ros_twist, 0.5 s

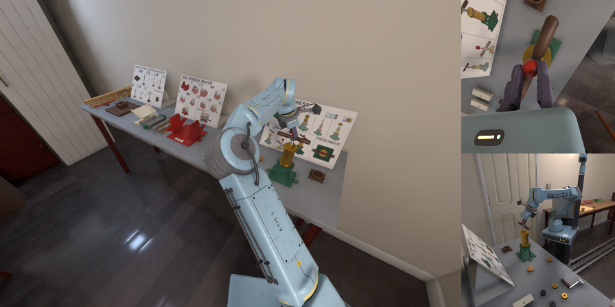R 609 7 264, 9 -45 -89, -98 -17 -1, 21. Base. Camera 22 195 641, 75 9 -65, 12 -99 0

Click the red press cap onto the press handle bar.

twist: {linear: {x: 0.000, y: -0.001, z: 0.030}, angular: {x: 0.00, y: 0.00, z: 0.00}}
gripper: {position: 0.012}
cmd_vel: {linear: {x: 0.000, y: 0.000}, angular: {z: 0.000}}
